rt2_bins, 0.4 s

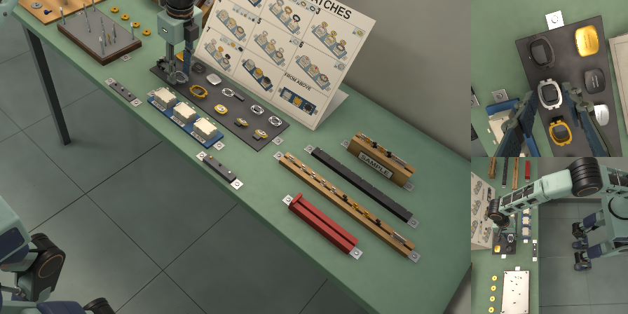R 638 109 860, 0 1 -100, 100 0 0, 42. Base. Camera 38 -537 1616, 51 36 -78, 67 -73 11

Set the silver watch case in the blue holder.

0 128 128 128 128 128 128 208 128 128 128
